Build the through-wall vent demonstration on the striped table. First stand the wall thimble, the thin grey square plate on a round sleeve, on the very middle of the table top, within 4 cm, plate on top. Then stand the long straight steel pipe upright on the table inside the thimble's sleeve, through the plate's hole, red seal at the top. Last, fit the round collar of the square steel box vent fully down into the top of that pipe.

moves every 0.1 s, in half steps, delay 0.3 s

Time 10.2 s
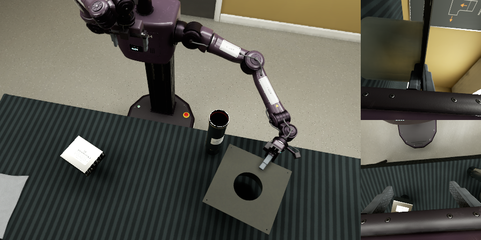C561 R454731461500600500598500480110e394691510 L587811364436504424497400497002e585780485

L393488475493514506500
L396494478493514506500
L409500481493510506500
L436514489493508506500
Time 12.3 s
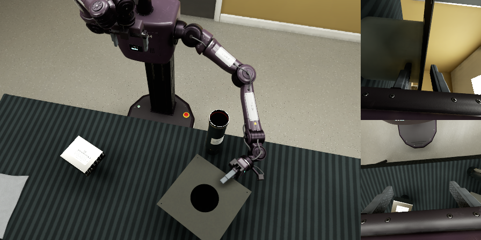C561 R454732461500600500598500480110e395691510 L546819351423500436500400500036e576789471

hold
L497494505
L496494507
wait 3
L515498516
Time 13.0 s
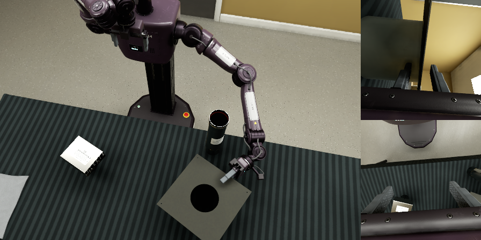C561 R454732461500600500598500480110e395691510 L546819351423500436500400500036e576788472

L537498533
L559496554
L571494565502500499515
L569482565513502500500
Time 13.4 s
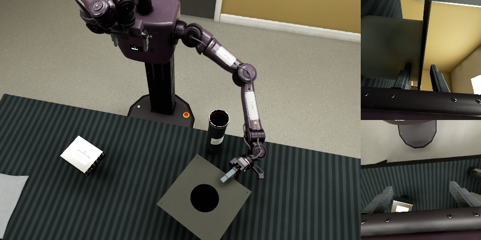C561 R454732461500600500598500480110e395691510 L547819353423500436500400500036e577788473

L556470557524502503525
L538460545530502504500
L523458537535502504500
R497500503 L519458536537502506500
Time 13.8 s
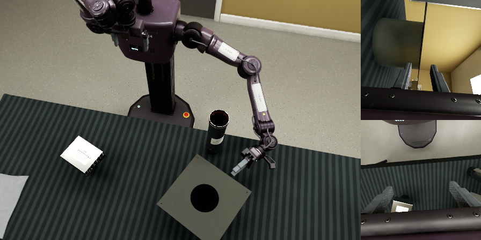C561 R455731461500600500598500480110e395691510 L561818365423503437500400495039e583784482

L518460539538502508524
L516460541536504508500
L515460546536504508500
L513462546536502510500
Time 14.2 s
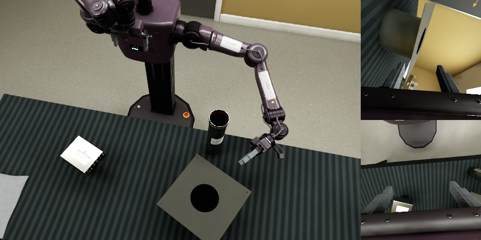C561 R454732461500600500598500480110e395691510 L568809373422516440503405470061e588770488

L508464548537502512525
L504464549535504513500
L504466549533504513500
L502468549534502515500
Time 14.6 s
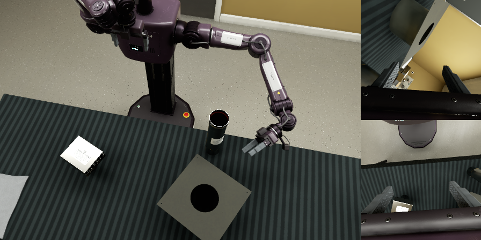C561 R455732461500600500598500480110e395691510 L573802381419527447509417444085e589758491

L500468550534500515500
L496470551534500517500
L492470552534500517500
L490470551532498518500
